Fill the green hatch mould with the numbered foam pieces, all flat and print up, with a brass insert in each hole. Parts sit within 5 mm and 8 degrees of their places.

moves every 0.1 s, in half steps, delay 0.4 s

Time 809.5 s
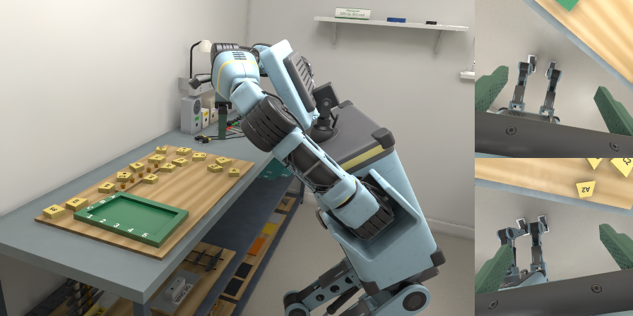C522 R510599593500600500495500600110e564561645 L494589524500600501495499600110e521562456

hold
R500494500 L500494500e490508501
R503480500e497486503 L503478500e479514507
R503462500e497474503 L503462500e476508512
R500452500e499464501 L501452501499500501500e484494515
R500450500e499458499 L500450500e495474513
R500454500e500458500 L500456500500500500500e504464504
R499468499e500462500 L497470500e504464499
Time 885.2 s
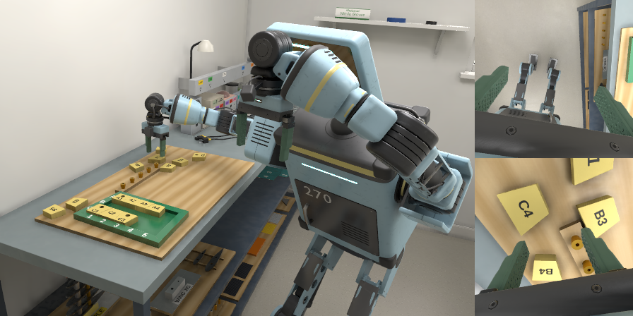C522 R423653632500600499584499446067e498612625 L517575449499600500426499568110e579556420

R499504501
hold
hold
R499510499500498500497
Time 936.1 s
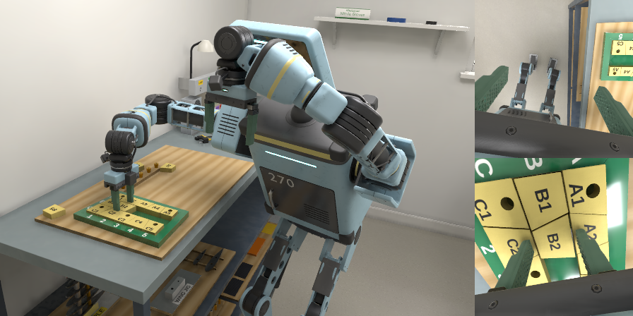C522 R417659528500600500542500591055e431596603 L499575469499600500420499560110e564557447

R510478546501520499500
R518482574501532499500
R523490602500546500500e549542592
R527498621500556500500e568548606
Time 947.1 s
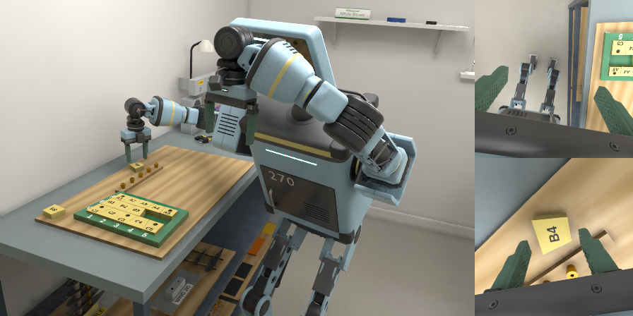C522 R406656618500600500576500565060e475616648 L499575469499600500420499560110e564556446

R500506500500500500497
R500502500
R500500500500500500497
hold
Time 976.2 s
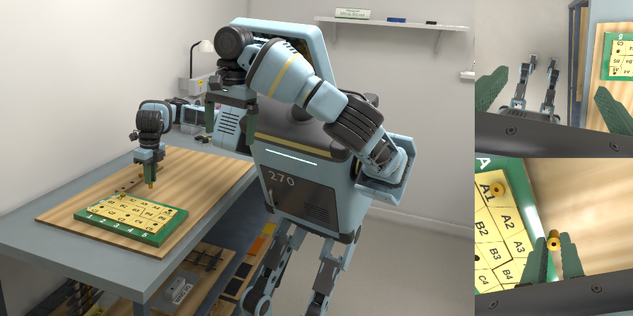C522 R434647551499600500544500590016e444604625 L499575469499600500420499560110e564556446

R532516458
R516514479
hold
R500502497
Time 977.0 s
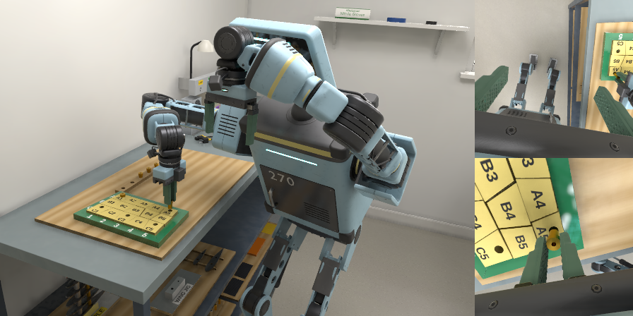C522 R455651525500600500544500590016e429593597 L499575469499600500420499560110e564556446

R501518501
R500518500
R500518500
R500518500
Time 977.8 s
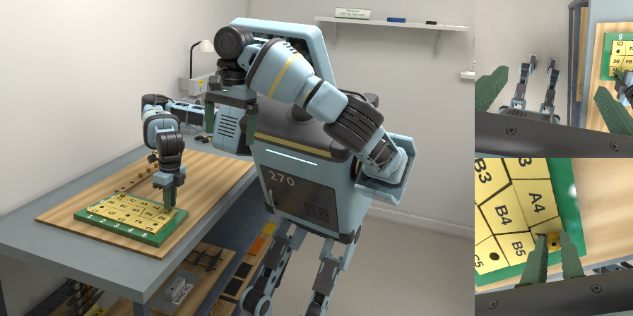C522 R455656525500600500544500590016e429595597 L499575469499600500420499560110e564556446

hold
R500500500500500500510
hold
hold
hold
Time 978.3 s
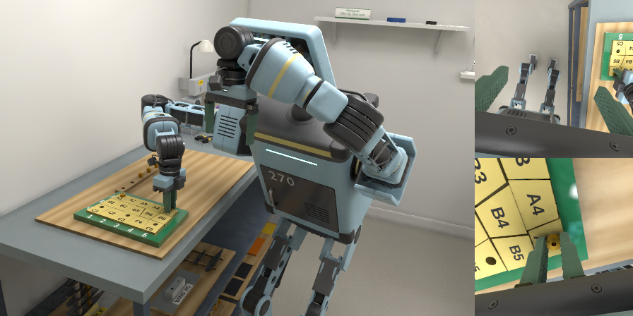C522 R455658525500600500544500590016e429595597 L499575469499600500420499560110e564556446

R500496500
R500488500
R497482503
R494478508
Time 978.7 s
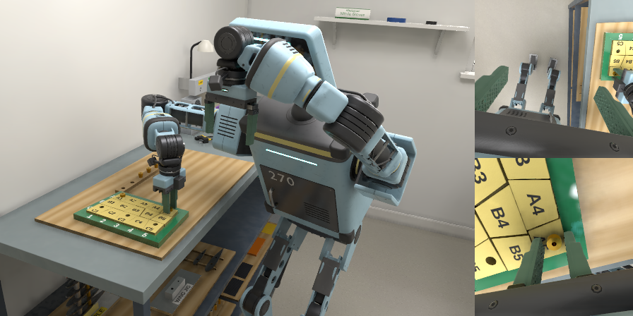C522 R455658525500600500544500590026e429595597 L499575469499600500420499560110e564556446

R482478525500500500504
R466480549
R449486574
R435494595
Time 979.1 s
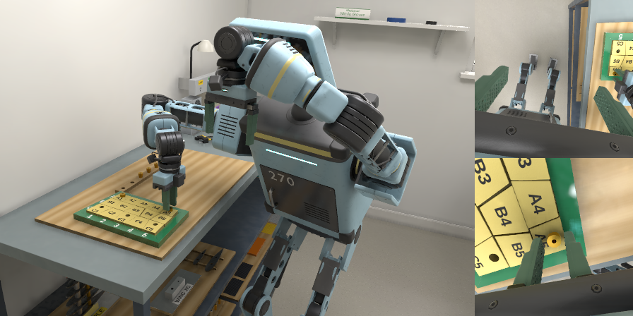C522 R454655525500600500544500590026e429595597 L499575469499600500420499560110e564556446

R429498609
R429500614500502500500e577546601
R429500617e580536587
R432500620
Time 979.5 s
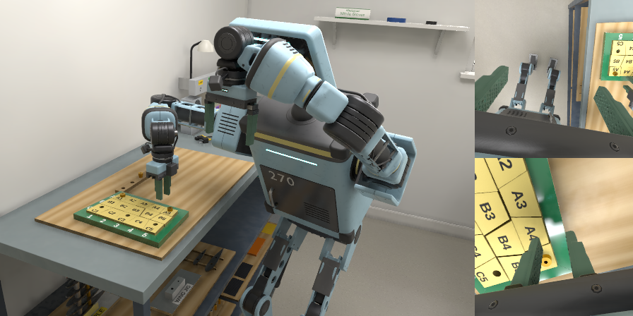C522 R446652537500600500544500590030e434598610 L499575469499600500420499560110e564556446

R435500617
R438502617500500500500
R445504608
R457506591e540506525
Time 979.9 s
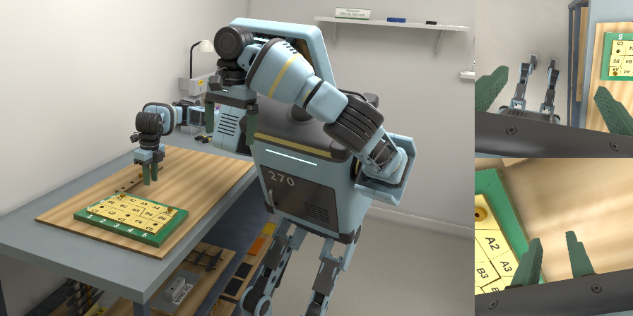C522 R431652562500600500545500589030e451607633 L499575469499600500420499560110e564556446

R469506566
R482506536
R491504514
hold
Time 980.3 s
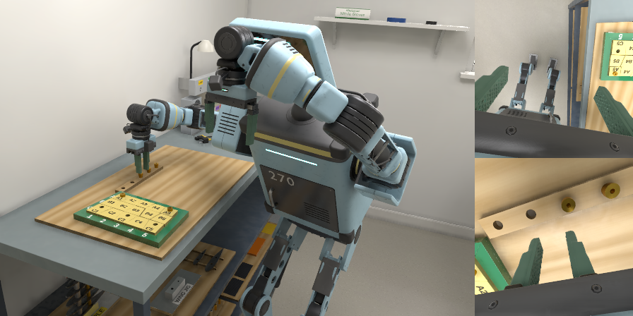C522 R419652586501600499545500589030e465614643 L499575469499600500420499560110e564556446

hold
hold
hold
R500510500
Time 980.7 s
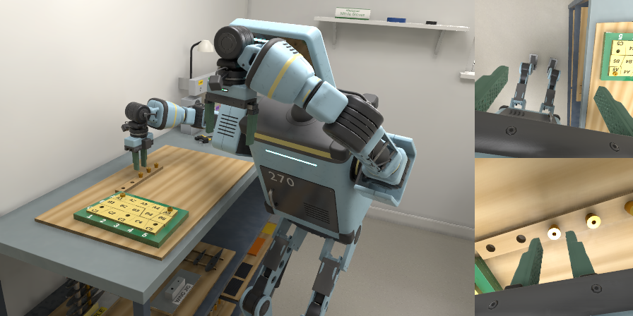C522 R415653594500600500545500589030e469614646 L499575469499600500420499560110e564556446

R501520501500500500497
R501526501
R500524500500500500497
R500518500
R499512499499500501497
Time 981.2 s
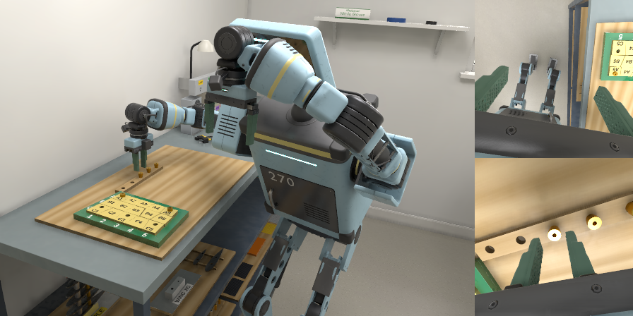C522 R415654594500600500545500589030e469614646 L499575469499600500420499560110e564556446

hold
R500502500500500500497
hold
R500500500500500500497
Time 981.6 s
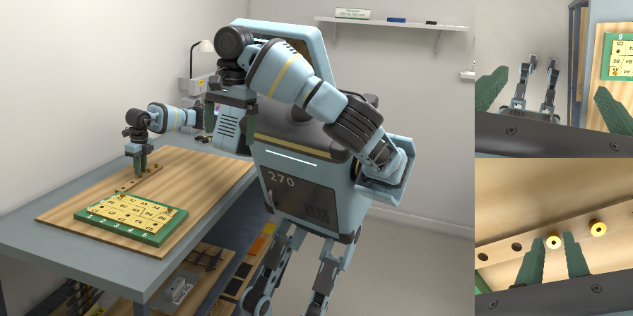C522 R415659594500600500545500589021e470615646 L499575469499600500420499560110e564556446

hold
R500500500500500500497
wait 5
R500486500500500500495
R500472500
R500462497
R499458490
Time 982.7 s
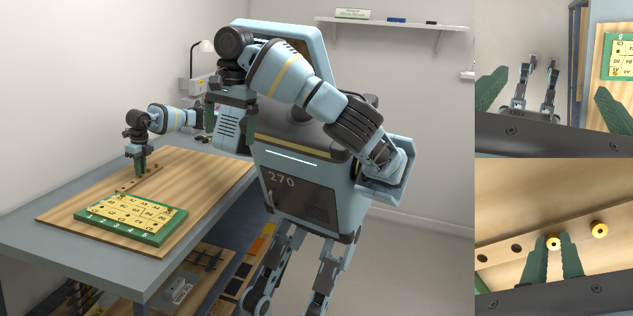C522 R415660594500600500545500589017e470615646 L499575469499600500420499560110e564556446

R494460470
R489464447
R481476419
R476490396
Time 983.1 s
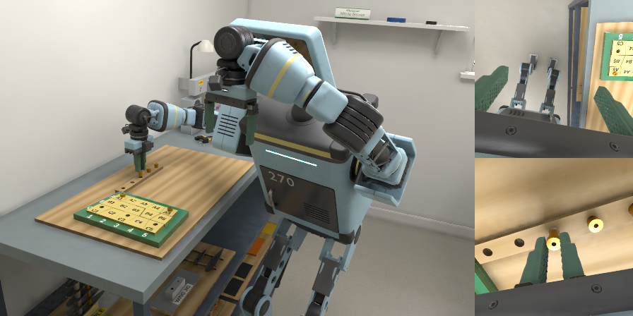C522 R415655594500600500545500589016e469615646 L499575469499600500420499560110e564556446

R475498383
R473500379
R472500378
R472500378500502500500
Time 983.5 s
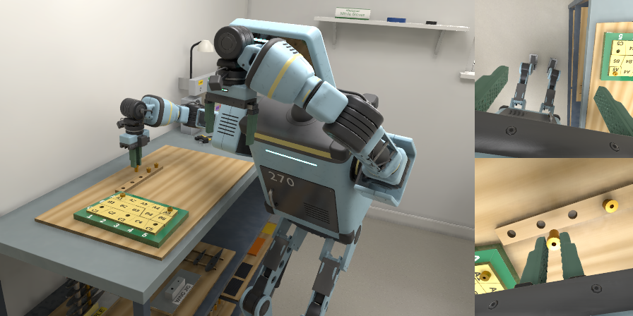C522 R413648583500600500545500589016e460611640 L499575469499600500420499560110e564556446

R473500379
R475504383
R478512402
R484516422499500501500e475488430 Le499500499
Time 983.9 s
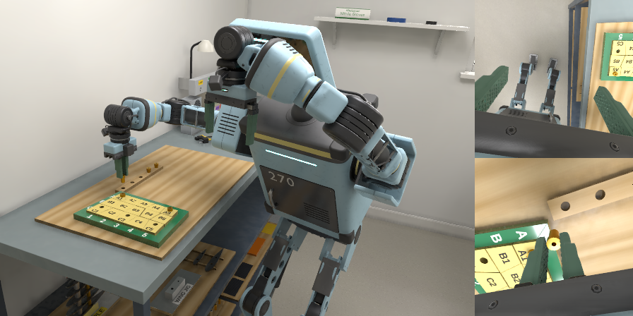C522 R407647557500600500545500589016e442603623 L499575469499600500420499560110e564556446

R488516450
R494514476
hold
hold
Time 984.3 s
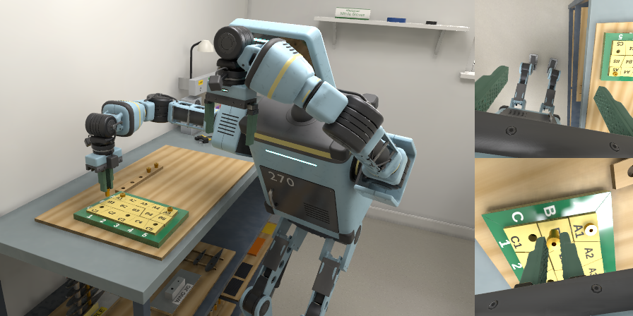C522 R401649532501600500546499589016e431595602 L499575469499600500420499560110e564556446

hold
R500500500
hold
R500502500
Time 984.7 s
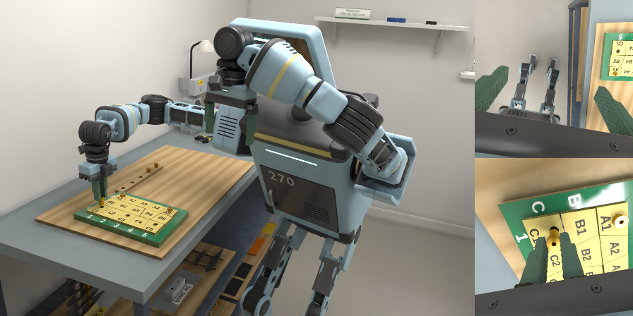C522 R400651525500600500546500589016e429595596 L499575469499600500420499560110e564556446

R499504499
R499508499
R500512500
R500514500
R499516501
R500522500
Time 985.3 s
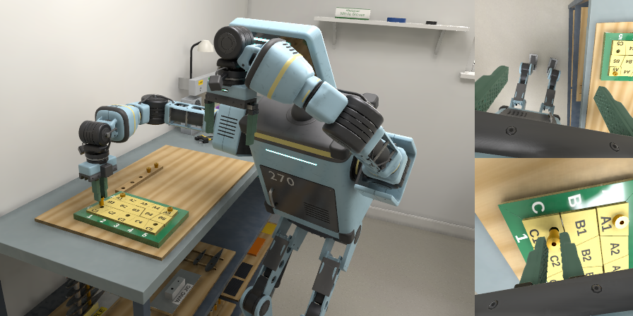C522 R400652525500600500546500589016e429595596 L499575469499600500420499560110e564556446

R500522500
R500516500
R500510500
hold
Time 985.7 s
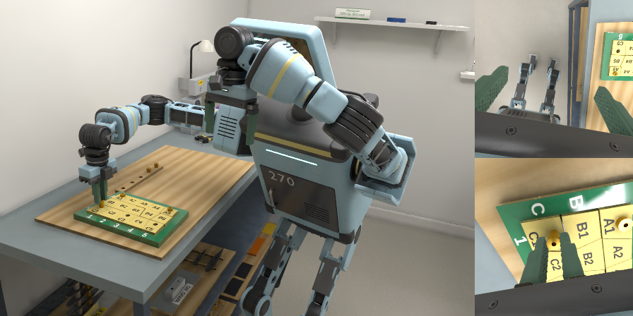C522 R400654525500600500546500589016e429595596 L499575469499600500420499560110e564556446

hold
R500502500500500500510
hold
hold
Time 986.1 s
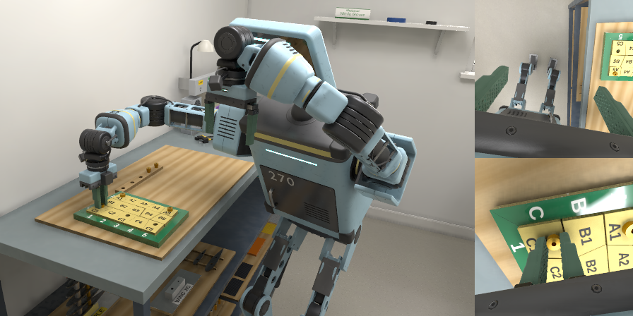C522 R400658525500600500546500589016e429596595 L499575469499600500420499560110e564556446

hold
R500498500
R500492500
R500484500
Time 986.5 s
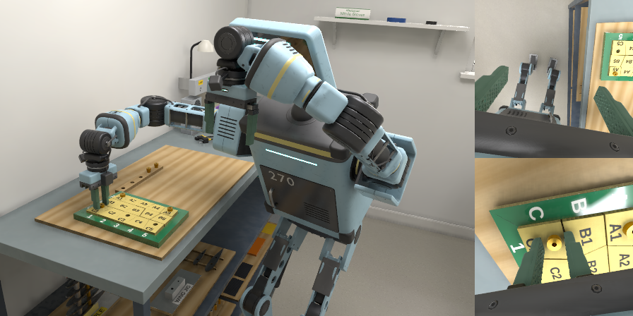C522 R400659525500600500546500589026e429596595 L499575469499600500420499560110e564556446

R503476506
R504474516500500500504
R509478541
R515482565
R523492591
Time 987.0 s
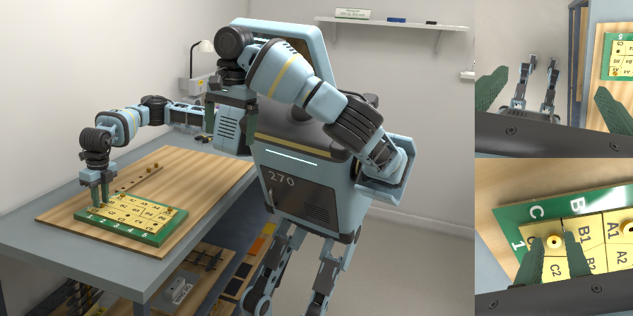C522 R400656525500600500546500589026e429596596 L499575469499600500420499560110e564556446

R527498607
R528500614
R528500614
R528500617e569538584
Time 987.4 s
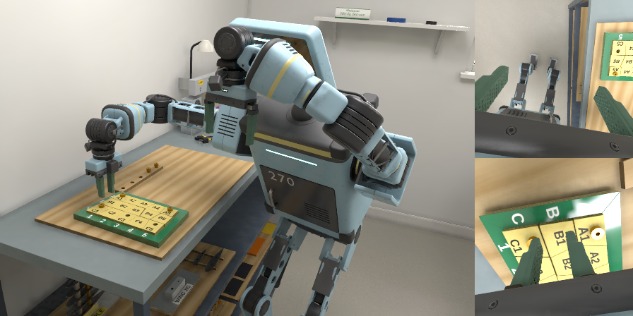C522 R402652536500600500546500589030e432596604 L499575469499600500420499560110e564556446

R528500617e579534583
R528502617
R530502615
R528500614500502500500
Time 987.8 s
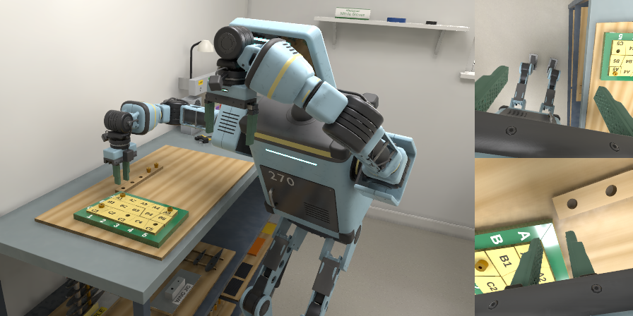C522 R409652560500600499546501589030e443604625 L499575469499600500420499560110e564556446

R528502608e588516549
R525506593e578492542
R518508574e557486528
R512508547e538498516
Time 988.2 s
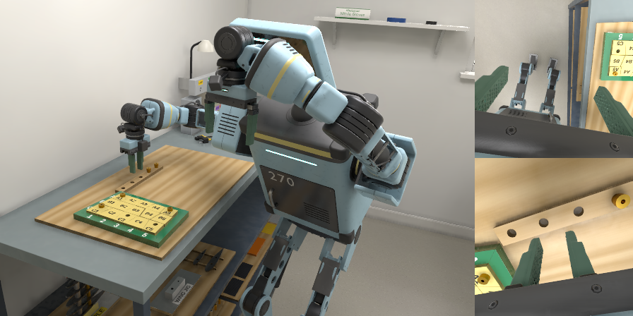C522 R414652583500600500546500589030e461612641 L499575469499600500420499560110e564556446

R505504523
R501502507
hold
hold
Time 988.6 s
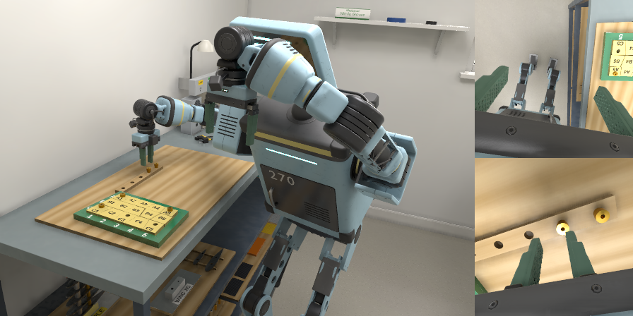C522 R420653605500600500547500588030e478613650 L499575469499600500420499560110e564556446

hold
R499512501
R499522501500500500497
R499526501
R500524500500500500497
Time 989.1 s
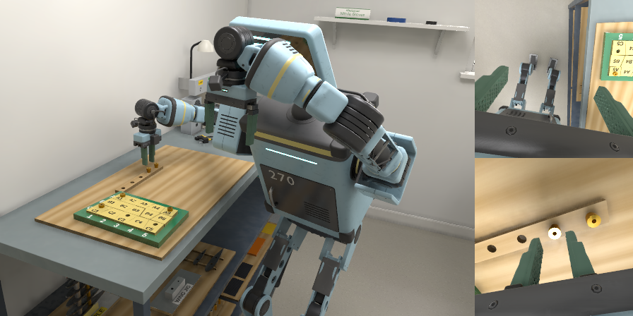C522 R420653606500600500547500588030e481614651 L499575469499600500420499560110e564556446

R500520500
R500512500500500500497
R500506500
R500502500500500500497
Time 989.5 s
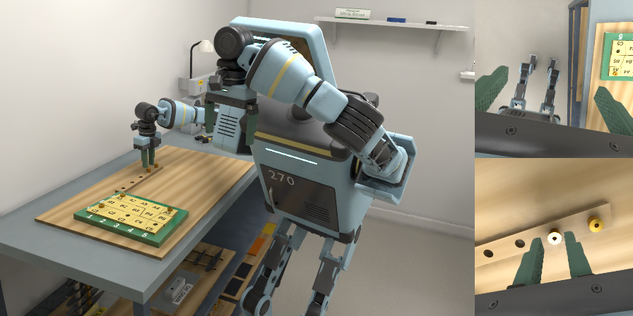C522 R420657607500600500547500588027e481614651 L499575469499600500420499560110e564556446

hold
R500500500500500500497
hold
hold
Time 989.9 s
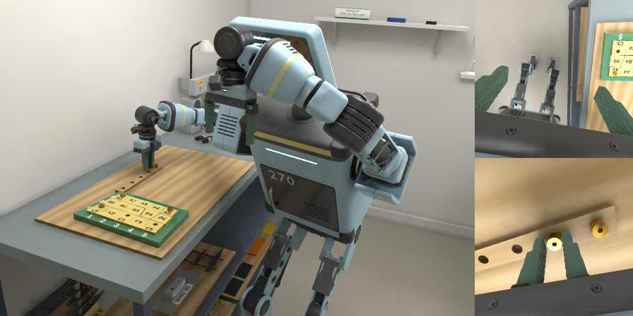C522 R420660607500600500547500588021e481615651 L499575469499600500420499560110e564556446

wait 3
R500488500500500500495
R500472500
R502460496
R500456489
R502458468
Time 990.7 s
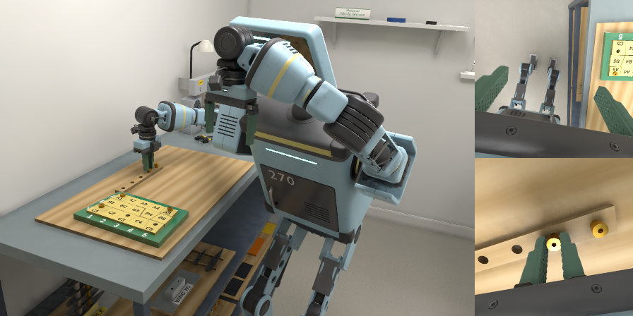C522 R420660607500600500547500588017e481615651 L499575469499600500420499560110e564556446

R503466442
R502478410
R501490383
R503496367
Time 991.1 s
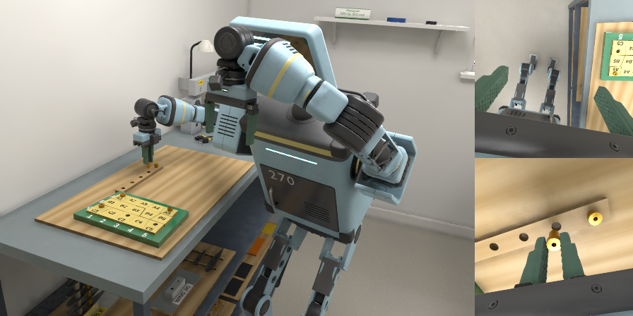C522 R420651605500600500547500588016e480614651 L499575469499600500420499560110e564556446

R505498363
R506500362
R505500363500502500500
R503500361
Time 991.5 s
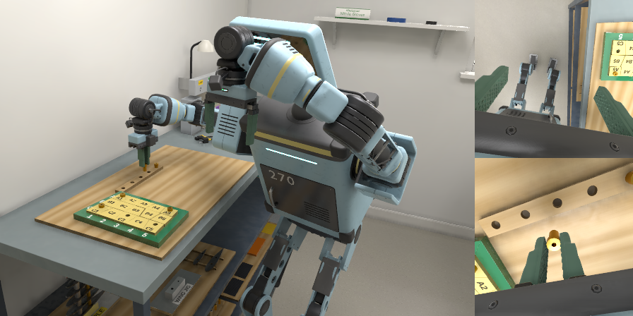C522 R421647584500600500547500588016e467611645 L499575469499600500420499560110e564556446

R503500361
R503502364e431468387
R505504369e443474385
R504510386e462476393
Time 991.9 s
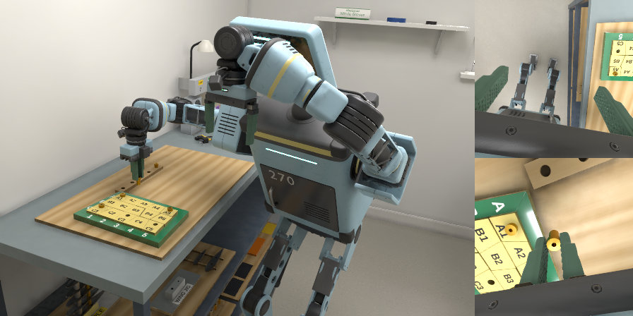C522 R422647557500600501547499588016e446604628 L499575469499600500420499560110e564556446

R502514410
R500516445
R499512473
R497506491
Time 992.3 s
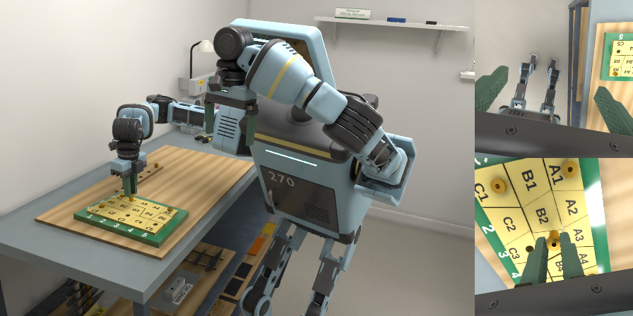C522 R423648525500600501547499588016e431597604 L499575469499600500420499560110e564556446

hold
hold
hold
R501502501
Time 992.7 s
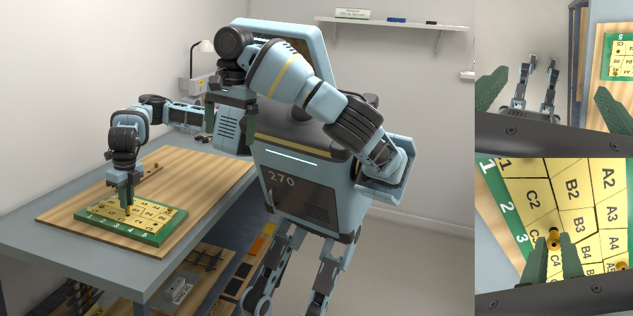C522 R423651514500600500547500588016e428594591 L499575469499600500420499560110e564556446

R501506501
R501508501
R500510500
R500514500
R500516500
R500518500
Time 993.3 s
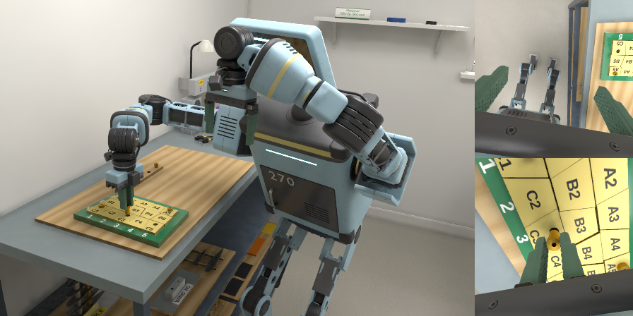C522 R423652514500600500547500588016e428594591 L499575469499600500420499560110e564556446

R500518500
R500516500
R500512500
hold
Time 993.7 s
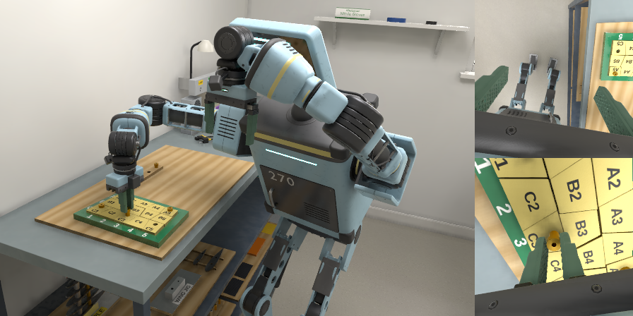C522 R423655514500600500547500588016e428595590 L499575469499600500420499560110e564556446

hold
hold
R500500500500500500510
hold
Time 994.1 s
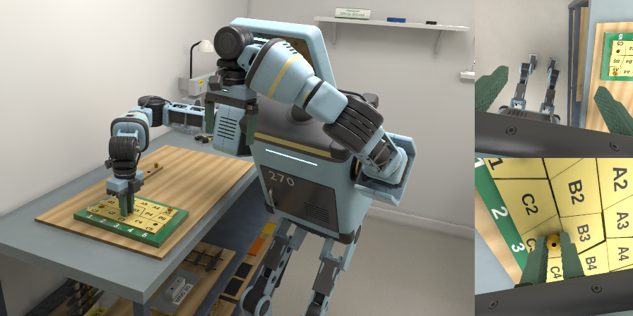C522 R423658514500600500547500588016e428595590 L499575469499600500420499560110e564556446

hold
hold
R500496500
R500488500
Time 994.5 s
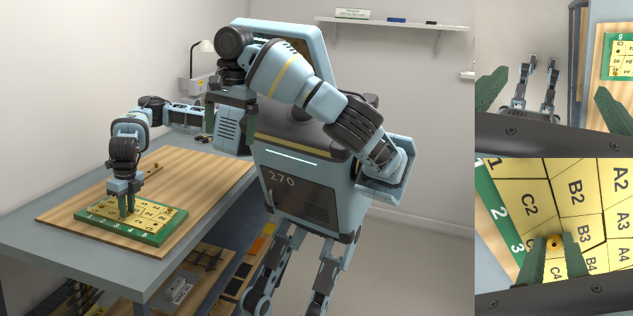C522 R423658514500600500547500588027e428595590 L499575469499600500420499560110e564556446

R500482506
R500476511
R501476530500500500504
R501480557
R502486586
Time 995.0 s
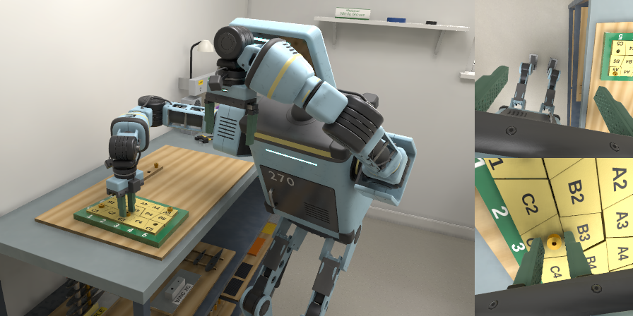C522 R423657514500600500547500588026e428595590 L499575469499600500420499560110e564556446

R502494612
R501498626
R502500630
R502500630
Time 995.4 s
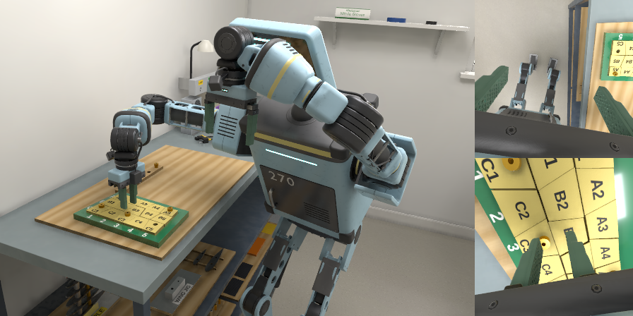C522 R423653519500600500547500588031e429595597 L499575469499600500420499560110e564556446

R501500629e584546594
R502500630e591538584
R502502630
R502502630500502500500
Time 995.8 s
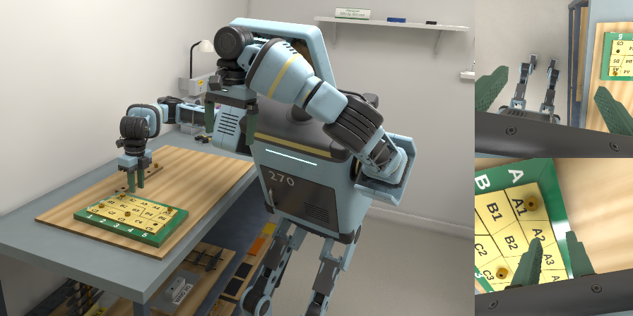C522 R424651547500600500547500588030e441603622 L499575469499600500420499560110e564556446

R501500629e598508556
R501500629e596494549
R501500626e585500535
R501504615e573504524
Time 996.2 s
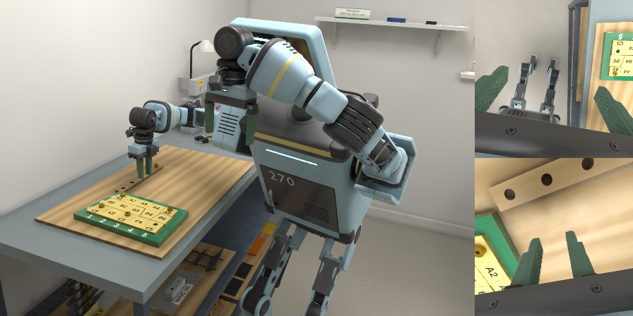C522 R425651572500600500548500588030e461612641 L499575469499600500420499560110e564556446

R502508598
R500506566
R499506537
R498504516
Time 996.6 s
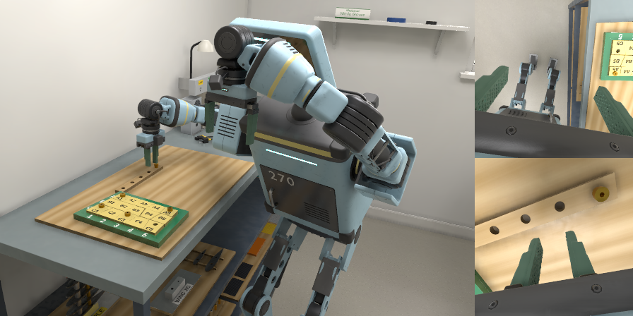C522 R425651600500600499548501588030e482614651 L499575469499600500420499560110e564556446

R500502506
hold
hold
hold
